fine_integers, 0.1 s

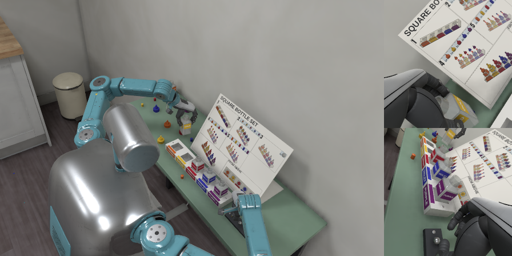R 458 -210 42, 0 0 -100, 64 77 0, 11, tips 18 28 106, 17 65 108, 6 43 74. L 544 238 128, 1 0 -100, -97 24 -1, 37, tips 15 -21 124, 21 -72 125, 4 -73 125. Base. Camera -148 -657 1092, 47 58 -66, 81 -59 6
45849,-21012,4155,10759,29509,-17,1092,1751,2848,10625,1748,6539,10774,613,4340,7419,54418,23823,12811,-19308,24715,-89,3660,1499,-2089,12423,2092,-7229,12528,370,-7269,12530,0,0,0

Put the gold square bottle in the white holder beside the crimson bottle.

45862,-21021,4158,10759,29503,-20,1109,1723,2826,10624,1751,6482,10793,605,4345,7470,50381,20345,13711,-20213,24091,-103,2173,1621,-4124,12002,2047,-5939,12225,393,-6587,12364,-1,1,1
